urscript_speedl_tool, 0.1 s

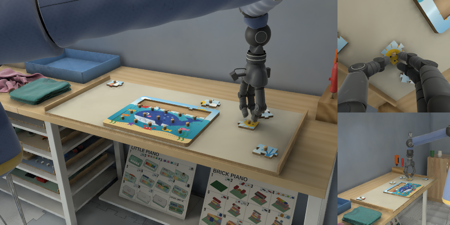R 259 514 1055, 0 100 0, -22 0 98, 17, tips 0 -20 176, 15 19 178, -15 19 178. Camera 570, -2 43 90, 100 4 0

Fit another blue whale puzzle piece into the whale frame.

speedl(in_tool([0.005, 0.001, 0.051, 0.00, 0.00, 0.00]), a=5)
rq_move(241)
set_thumb([0.000, 0.000, 0.000])
set_index([0.000, 0.000, 0.000])
set_middle([0.000, 0.000, 0.000])
